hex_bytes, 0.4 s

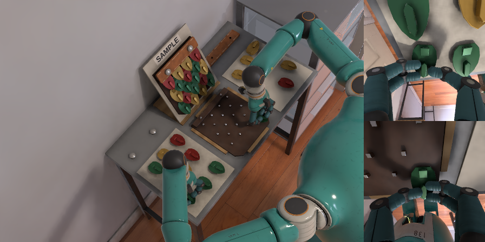R 157 1524 793, 18 97 -14, 64 0 77, 5, tips 0 -12 129, 12 10 130, -12 10 130. L -105 1525 497, 14 97 -19, 80 0 60, 12, tips 0 15 129, 12 -14 130, -12 -14 130. Base. Camera 1546, -8 88 46, 100 9 0

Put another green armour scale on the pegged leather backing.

7F27FC7B6800800800E7580077D82F80088782E8008738207F27FB7DF800800800FFF8007F37ED8008107F9800811808800800800
